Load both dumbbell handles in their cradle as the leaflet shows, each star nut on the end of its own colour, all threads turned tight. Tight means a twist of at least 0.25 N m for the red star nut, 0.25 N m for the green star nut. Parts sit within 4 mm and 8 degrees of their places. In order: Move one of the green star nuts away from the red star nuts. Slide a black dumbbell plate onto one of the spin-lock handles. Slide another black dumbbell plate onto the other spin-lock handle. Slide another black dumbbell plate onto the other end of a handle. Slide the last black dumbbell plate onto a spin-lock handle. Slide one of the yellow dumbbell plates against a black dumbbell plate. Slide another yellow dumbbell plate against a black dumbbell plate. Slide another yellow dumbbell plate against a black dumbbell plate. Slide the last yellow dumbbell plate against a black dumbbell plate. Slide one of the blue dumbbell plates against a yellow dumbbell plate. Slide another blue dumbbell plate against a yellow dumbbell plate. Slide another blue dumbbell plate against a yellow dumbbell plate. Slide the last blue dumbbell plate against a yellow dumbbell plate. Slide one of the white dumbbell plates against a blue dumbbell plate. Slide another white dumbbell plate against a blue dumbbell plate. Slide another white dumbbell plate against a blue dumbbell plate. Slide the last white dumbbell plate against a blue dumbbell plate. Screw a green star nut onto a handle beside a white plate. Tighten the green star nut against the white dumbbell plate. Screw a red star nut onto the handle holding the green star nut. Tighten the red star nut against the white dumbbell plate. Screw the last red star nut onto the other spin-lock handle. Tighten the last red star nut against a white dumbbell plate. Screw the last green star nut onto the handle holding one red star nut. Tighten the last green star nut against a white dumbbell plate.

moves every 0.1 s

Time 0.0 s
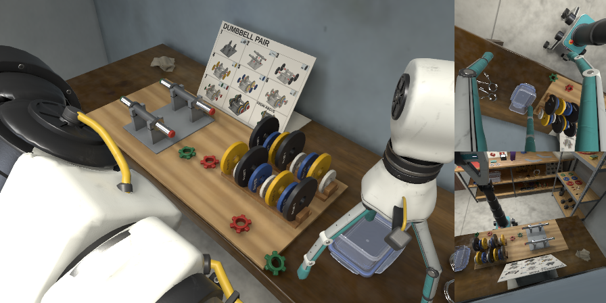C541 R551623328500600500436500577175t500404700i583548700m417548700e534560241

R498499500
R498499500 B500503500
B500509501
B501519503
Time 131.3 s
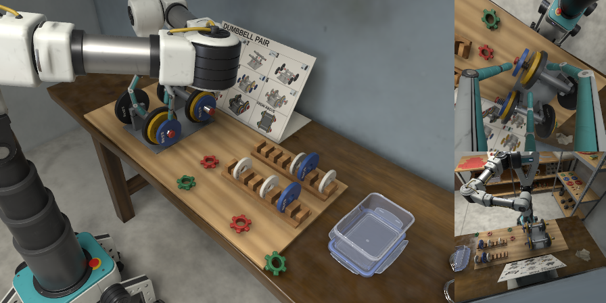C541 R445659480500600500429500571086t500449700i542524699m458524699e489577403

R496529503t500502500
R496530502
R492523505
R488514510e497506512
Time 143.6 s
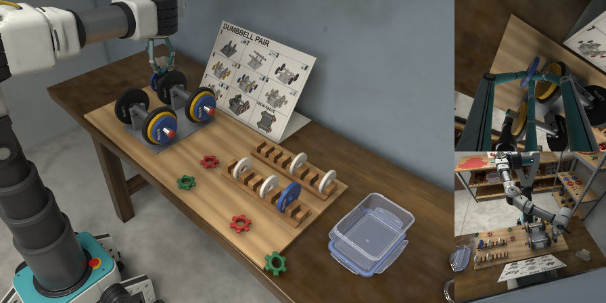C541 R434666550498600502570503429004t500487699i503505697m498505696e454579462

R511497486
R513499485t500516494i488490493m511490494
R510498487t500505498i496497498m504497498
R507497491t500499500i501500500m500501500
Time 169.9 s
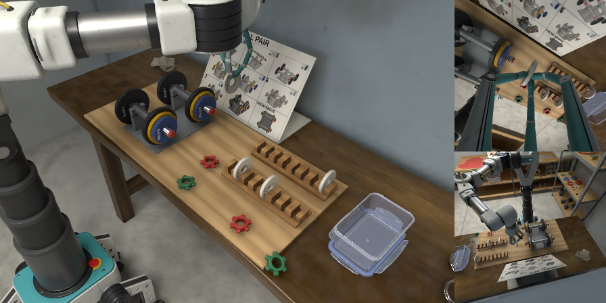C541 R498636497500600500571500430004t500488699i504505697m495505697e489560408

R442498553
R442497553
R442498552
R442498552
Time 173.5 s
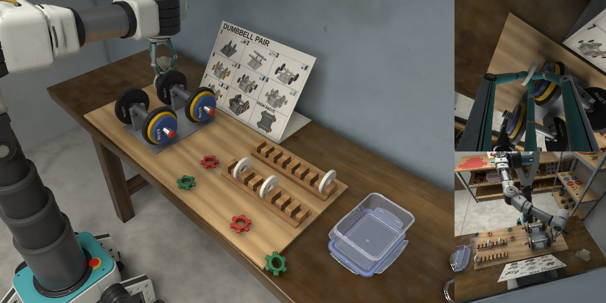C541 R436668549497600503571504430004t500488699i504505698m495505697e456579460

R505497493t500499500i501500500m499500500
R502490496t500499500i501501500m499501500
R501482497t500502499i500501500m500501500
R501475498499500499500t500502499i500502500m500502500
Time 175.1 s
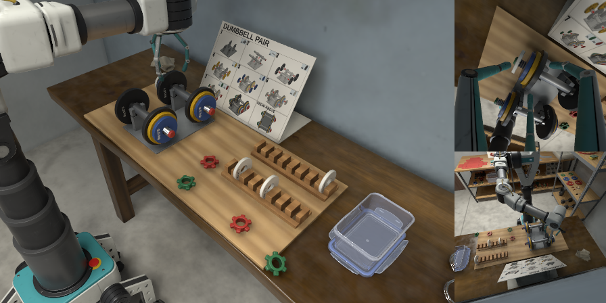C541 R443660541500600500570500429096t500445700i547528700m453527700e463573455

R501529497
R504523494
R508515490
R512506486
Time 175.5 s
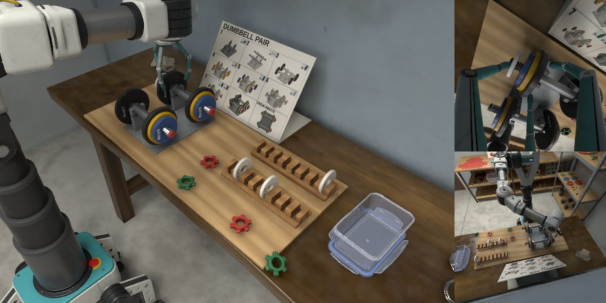C541 R445668539500600500570500429097t500444700i547528700m453527700e464577454

R512502485
R505500493
R497499502t500502500
R494499505t500505499
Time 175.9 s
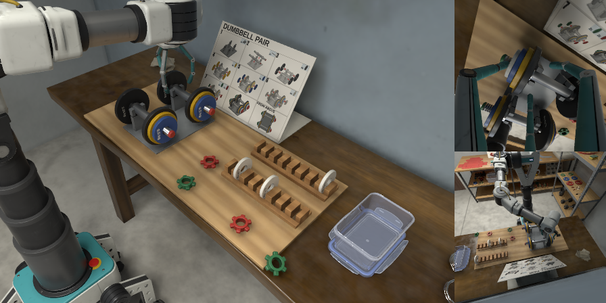C541 R448669536500600500570500429098t500442700i547528700m453527700e466577451

R494499505t500505499
hold
Rt500499501
hold
Rt500499500
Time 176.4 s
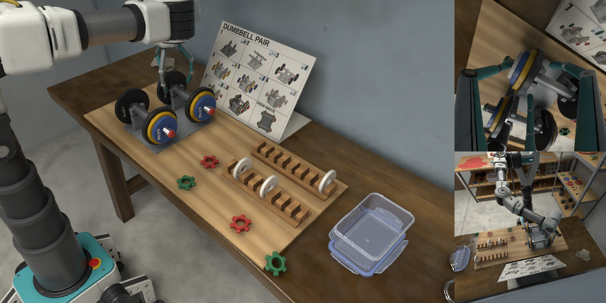C541 R447669538500600500570500429096t500445700i547528700m453527700e465578452

R499497500
R499488499
R499477499t500503500i498499500m502499500
R501464496t500508500i493496500m507496500
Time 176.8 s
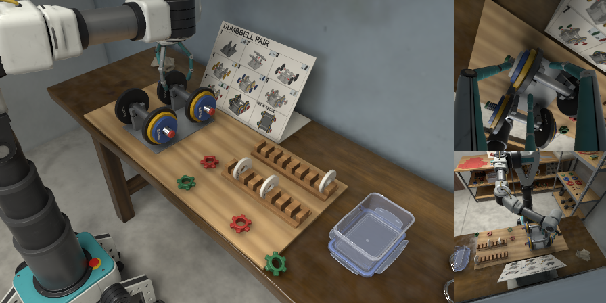C541 R447665538500600500570500429093t500447699i546527700m454527700e465576452

R504456490t500512500i490494500m510494500
R512460478t500512500i490494500m510494500
R521470464t500512500i490494500m510494500
R532483448t500512500i489494500m511494500
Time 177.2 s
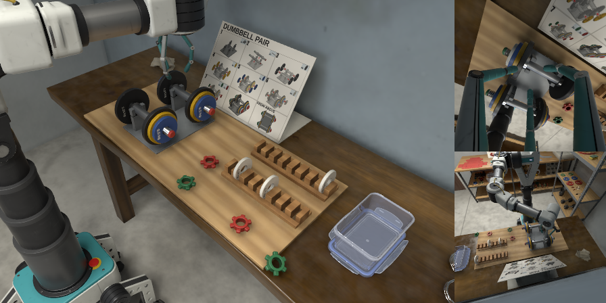C541 R451654531500600501570500429062t500464699i533519700m467519700e471570446

R539491437t500512500i489494500m511494500
R544496429t500512500i489493500m511494500
R546498425499499500500t500512500i489493500m511494500
R546499424t500501500i497498499m503499499
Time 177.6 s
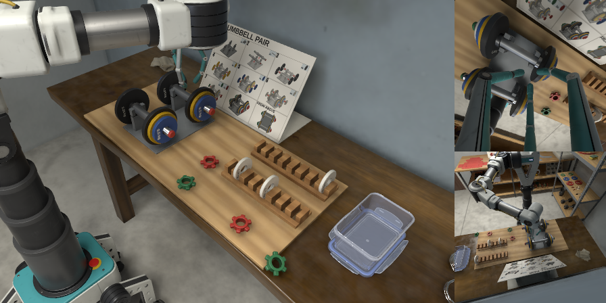C541 R466653509501600501571500429030t500480699i519511700m481511700e483568425

R546499424t500506498i491495497m508495497
R546499424t500503500i496498500m504498500e517495422
R547499424t500504499i495497499m504497499
R547499424t500507498i491495497m509495497
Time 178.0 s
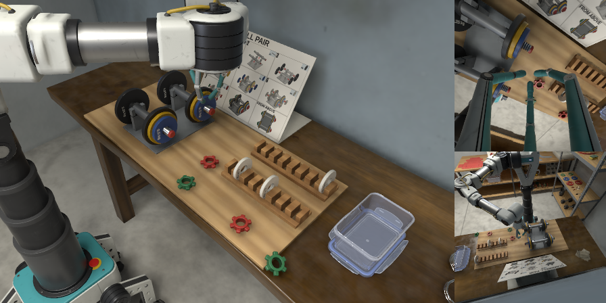C541 R481653485501600501571500429019t500483698i513508698m486508698e490566400

R547499424t500499501i500500501m499500501
R547498424t500502500i497498500m503498500
R546499424t500497502i505503503m495503503
R544505428i504502501
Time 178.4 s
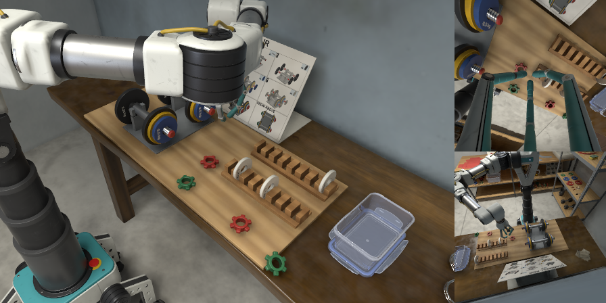C541 R497653461500600501571500429017t500484699i512507699m487507699e490566376

R540514434m497502501
R532528446
R524540459e492510473
R515543475e496510488
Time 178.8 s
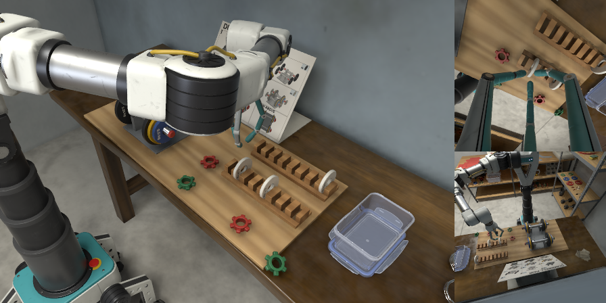C541 R508662445500600500571500429021t500483700i515508699m485509699e487568361

R508539486e499509498
R502526494
hold
hold
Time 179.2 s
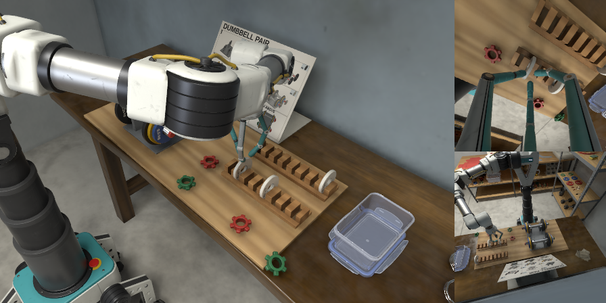C541 R509671442500600500571500429021t500483700i515508699m485509699e487570360

hold
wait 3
R499498501
hold
hold
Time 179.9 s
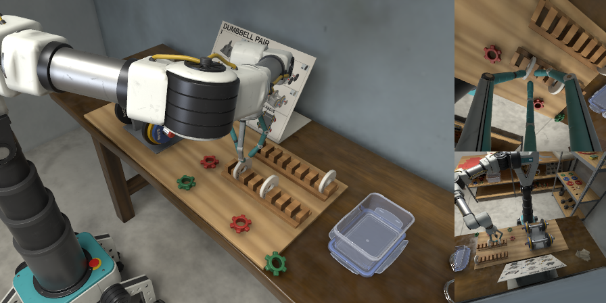C541 R509671442500600500571500429021t500483700i515508699m485509699e487570361

R498498501
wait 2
R498506500
R499514500t500503500i498499500m502499500
R499520500t500505500i496498500m504498500
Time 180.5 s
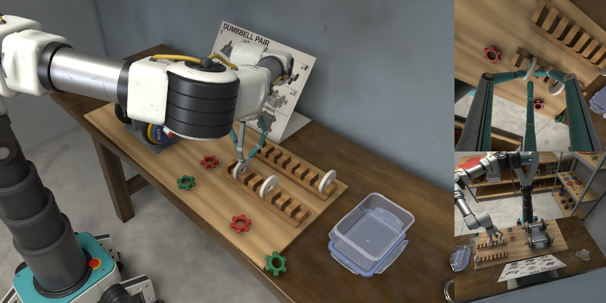C541 R509672443500600500571500429020t500484700i515508699m486508699e487571361

R499521501t500505500i496498500m504498500
R498515501t500505500i496498500m504498500
R498508500t500503499i498498499m502498499
Rt500508497i493494497m507494497
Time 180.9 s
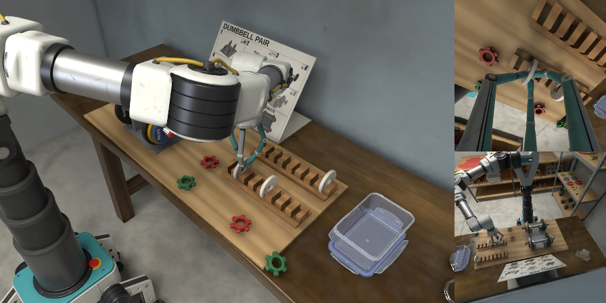C541 R509678443500600500571500429012t500488700i510507699m490507699e487573363

Rt500512495i487490494m513490494
Rt500514494i486489493m514490493
Rt500514495i490490495m510490495
Rt500513495i492490496m507490496
hold
Ri493489495m506489496
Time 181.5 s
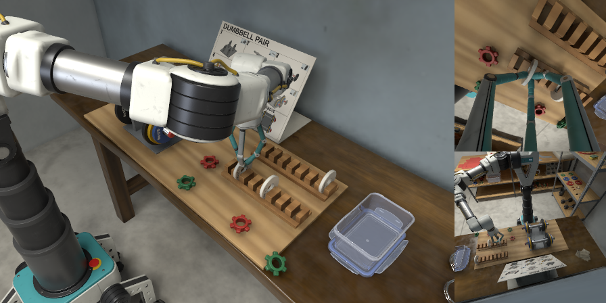C541 R509678443500600500571500429005t500488699i506505698m495506697e487573362

R499497500
R499492500
R499481500t500514495i494489496m505489496
R499466501
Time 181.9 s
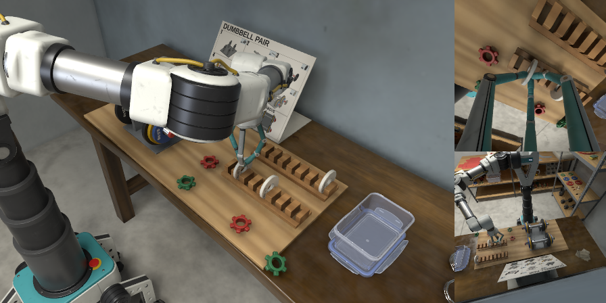C541 R509677443500600500571500430005t500488699i505505697m495505697e487572362

R498449501i495489496
R497436501
R492428505500499501500
R485427510i489492495m511492495
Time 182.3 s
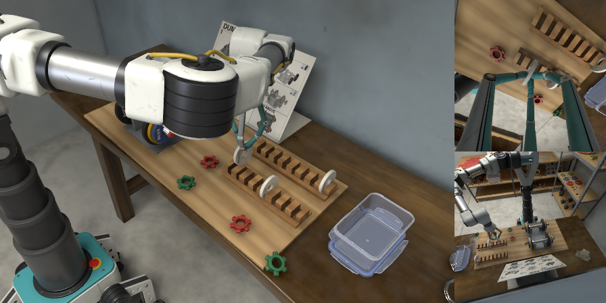C541 R509660443500600500571500430005t500487699i506504697m495504697e487568359

R474435520e503481508
R463446529500500500500e505483516
R453462538e508486528
R446476543
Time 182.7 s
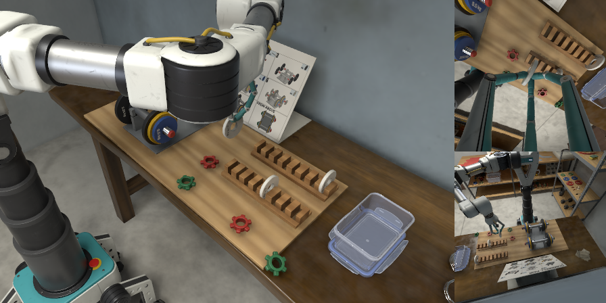C541 R499642451500600501571500430004t500488699i505505697m495505697e488562363

R442487545
R441493546
R440496547
R440498547
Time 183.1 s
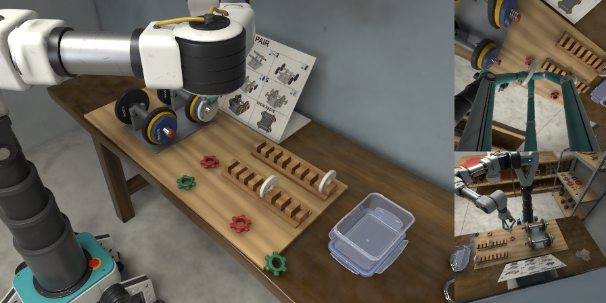C541 R481639465500600500571500430004t500488699i505505697m495505697e490561377

R440498547
R440498547e500500557
R439498547e497497559
R439499547
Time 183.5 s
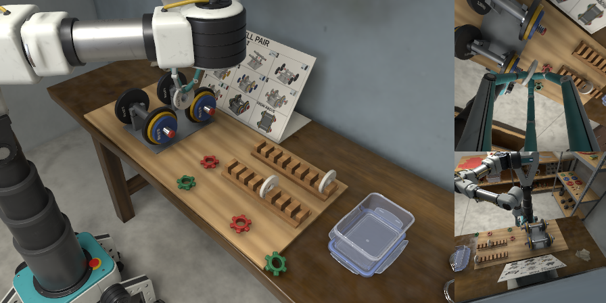C541 R463639480500600500571500430004t500488699i505505697m495505697e491560396

R439499547
R440499547
R440498547
R440498547
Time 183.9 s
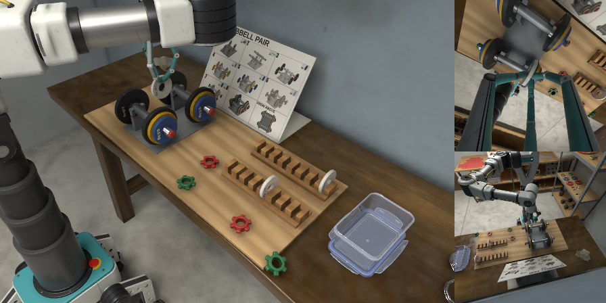C541 R444639494500600500571500430004t500488699i505505697m495505697e486560417

R440498547
R440498547
R440498547e467498560
R440499547
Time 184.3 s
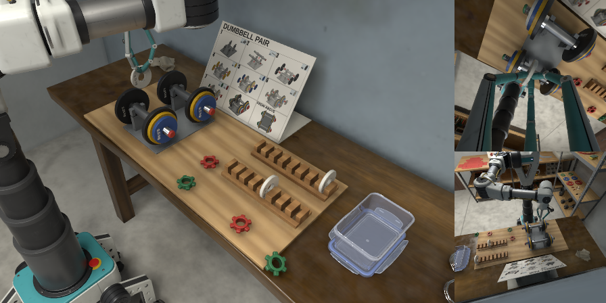C541 R426639509500600500571500430004t500488699i505505697m495505697e477561438

R440503547
R442509545
R447523541
R454537536
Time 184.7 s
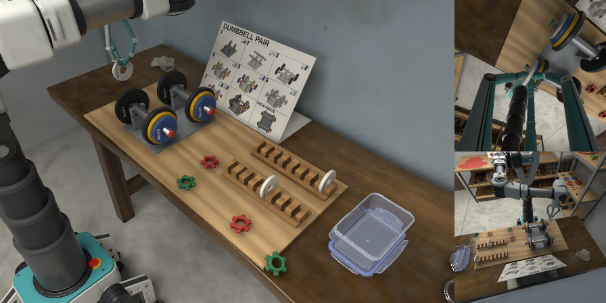C541 R408642524500600500571500430004t500488699i505505697m495505697e463562455

R465551527
R476559518
R487556509
R494546503
